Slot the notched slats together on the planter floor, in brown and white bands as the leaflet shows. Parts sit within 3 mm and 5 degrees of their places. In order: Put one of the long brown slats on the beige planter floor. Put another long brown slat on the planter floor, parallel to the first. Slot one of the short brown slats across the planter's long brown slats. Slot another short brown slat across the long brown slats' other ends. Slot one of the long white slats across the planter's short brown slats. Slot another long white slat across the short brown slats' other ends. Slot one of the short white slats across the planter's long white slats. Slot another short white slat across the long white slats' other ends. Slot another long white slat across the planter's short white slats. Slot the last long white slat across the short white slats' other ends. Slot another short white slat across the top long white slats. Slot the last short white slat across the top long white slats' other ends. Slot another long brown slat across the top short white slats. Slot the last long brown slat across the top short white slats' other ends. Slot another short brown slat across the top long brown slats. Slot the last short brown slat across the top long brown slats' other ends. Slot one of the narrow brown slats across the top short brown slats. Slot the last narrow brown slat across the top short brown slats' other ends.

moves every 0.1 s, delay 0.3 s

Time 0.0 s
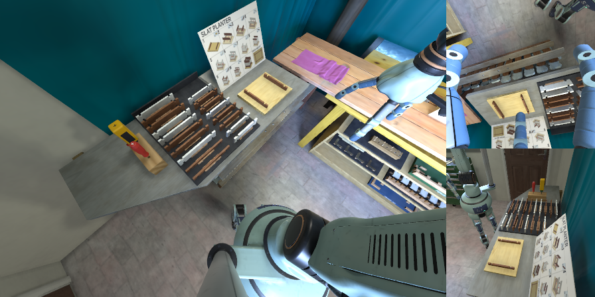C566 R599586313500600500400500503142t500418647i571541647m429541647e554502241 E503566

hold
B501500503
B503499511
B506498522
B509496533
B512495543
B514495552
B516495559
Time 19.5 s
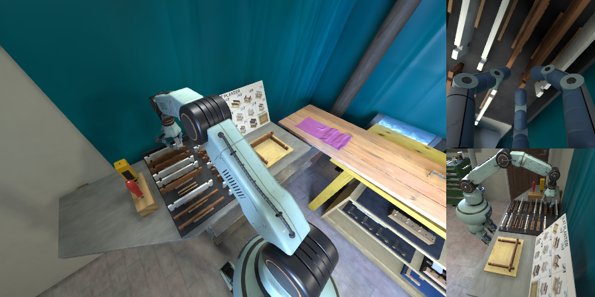C547 R432647385501600499439502580032t500476647i520512647m479512647e488560324 E464547

R481513496
R494511499
hold
hold
R500500500
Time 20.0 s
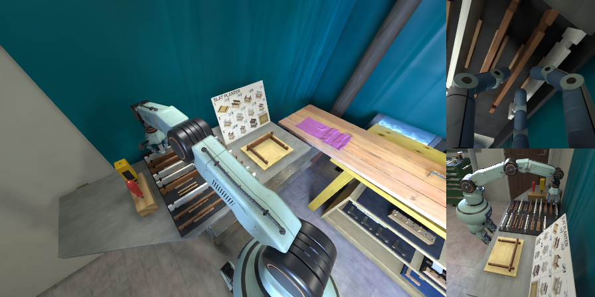C547 R417654381501600500439501580032t500476647i520512647m479512647e480574323 E464547

hold
R500501500
R501504500
R501509500
R500515500
R500520500t500504500i497498500m503498500
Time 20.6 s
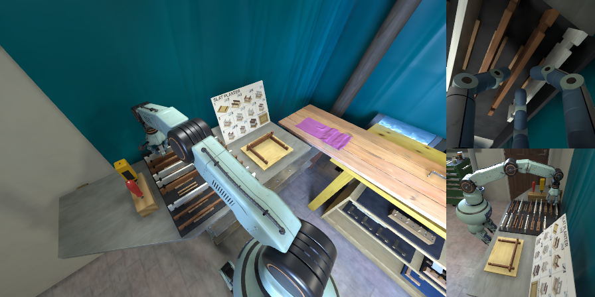C547 R417655381500600500439500580032t500476647i520512647m479512647e480574323 E464547

R500518500t500507497i491495496m509495496
R500512500t500503500i497498500m503498500
R500506500t500507498i491495496m509494496
Rt500499502i502501502m498501502
hold
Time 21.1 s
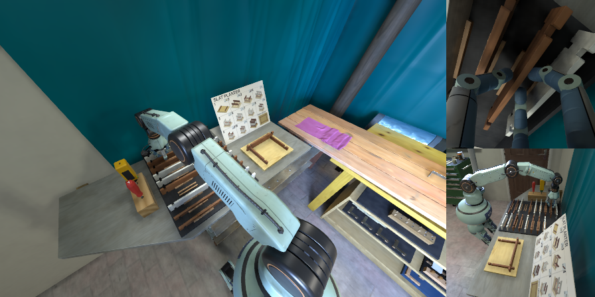C547 R417663381500600500439500580020t500481645i515508645m485509645e479578324 E464547

Rt500497501i499500502m500500502
Rm503498501
Ri495497500m504498500
Ri496497500m505497500
Rt500512495i486492492m514492492
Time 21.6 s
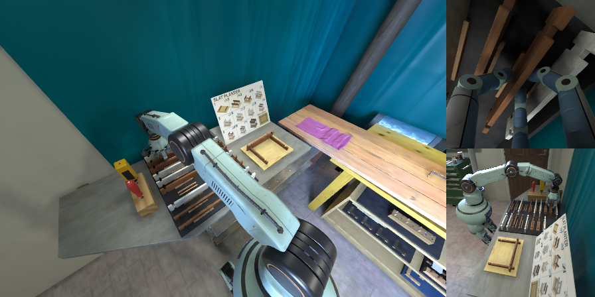C547 R417663381500600500439500580019t500480647i514508647m486508647e479578324 E464547

Rt500504500i498499500m502499500
Rt500501500i499499500m501499500
Rt500511494i486491490m514491490
Rt500522486i473483477m527483477
Rt500525484i471482473m529482473
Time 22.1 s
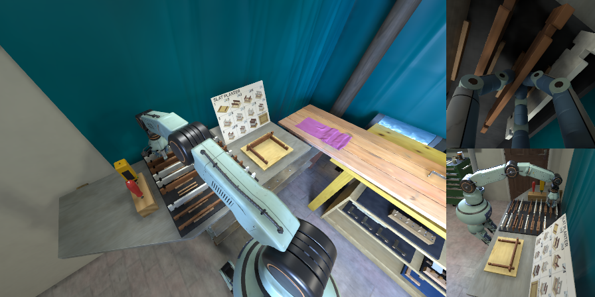C547 R417663381500600500439500580008t500483646i507506646m492506646e479578324 E464547

Rt500525485
Rt500525484i471482472m529482472
hold
hold
R500493500t500526484m530482472
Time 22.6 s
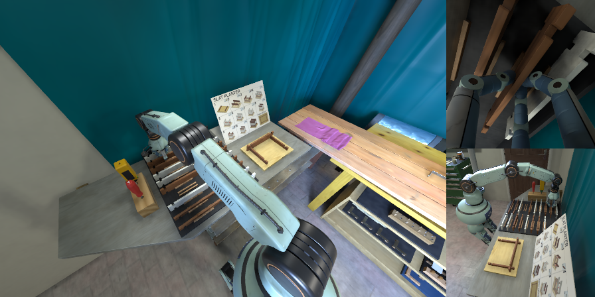C547 R417664381500600500439500580002t500485645i505504644m495504644e479578324 E464547

R501485500i470482471m530482471
R504471500
R509461500
R522460500t500525484
R535464501499500499500i471482472m529482472
R544470501
